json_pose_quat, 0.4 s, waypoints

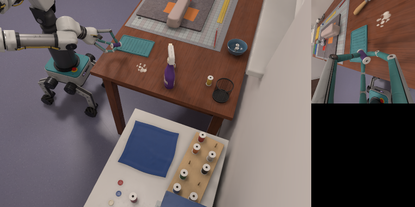R 532 -163 60, 44 55 -71, -44 -55 -71, 24, tips 0 -16 198, 18 10 199, -16 9 199. Base. Camera 1026 -1025 971, -16 52 -84, 95 30 1
{"arm": {"position": [0.532, -0.163, 0.060], "rotation": [0.361, -0.872, 0.304, -0.126], "gripper": 0.024, "thumb": [0.000, -0.016, 0.198], "index": [0.018, 0.010, 0.199], "middle": [-0.016, 0.009, 0.199]}, "base": [0.000, 0.000, 0.000]}

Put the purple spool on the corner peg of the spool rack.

{"arm": {"position": [0.537, -0.183, 0.065], "rotation": [0.339, -0.886, 0.293, -0.122], "gripper": 0.009, "thumb": [0.000, -0.014, 0.198], "index": [0.000, 0.005, 0.193], "middle": [0.001, 0.005, 0.193]}}
